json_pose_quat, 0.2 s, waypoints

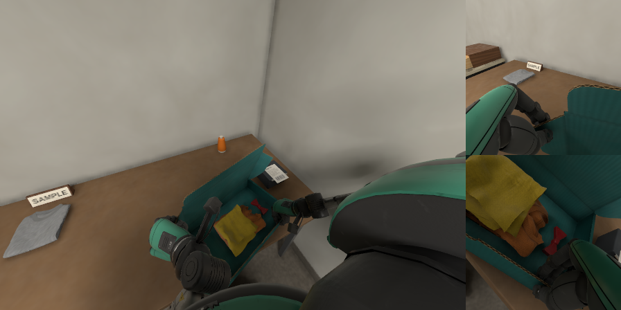R 265 -345 48, -13 -5 -99, 94 30 -13, 0, tips 16 39 124, 22 52 125, 4 52 125, -12 52 122, -27 50 109. L 329 16 255, 57 -17 -80, -55 -81 -22, 0, tips 14 -40 124, 22 -51 126, 7 -53 125, -10 -42 56, -22 -42 51. Base. Head -26 41. Camera 78 -37 688, 67 -33 -66, -43 -90 0
{"right": {"position": [0.265, -0.345, 0.048], "rotation": [0.037, -0.589, -0.805, 0.056], "gripper": 0.000, "thumb": [0.016, 0.039, 0.124], "index": [0.022, 0.052, 0.125], "middle": [0.004, 0.052, 0.125], "ring": [-0.012, 0.052, 0.122], "little": [-0.027, 0.050, 0.109]}, "left": {"position": [0.329, 0.016, 0.255], "rotation": [0.012, -0.897, 0.308, -0.316], "gripper": 0.000, "thumb": [0.014, -0.040, 0.124], "index": [0.022, -0.051, 0.126], "middle": [0.007, -0.053, 0.125], "ring": [-0.010, -0.042, 0.056], "little": [-0.022, -0.042, 0.051]}, "base": [0.000, 0.000, 0.000], "head": [-0.449, 0.719]}

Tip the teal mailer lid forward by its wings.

{"right": {"position": [0.270, -0.342, 0.048], "rotation": [0.038, -0.610, -0.790, 0.055], "thumb": [0.019, 0.058, 0.116], "index": [0.021, 0.044, 0.122], "middle": [0.005, 0.048, 0.122], "ring": [-0.012, 0.048, 0.120], "little": [-0.026, 0.049, 0.109]}, "left": {"position": [0.347, 0.016, 0.255], "rotation": [0.001, -0.891, 0.327, -0.316], "thumb": [0.019, -0.067, 0.111], "index": [0.020, -0.037, 0.120], "middle": [0.005, -0.042, 0.119]}}
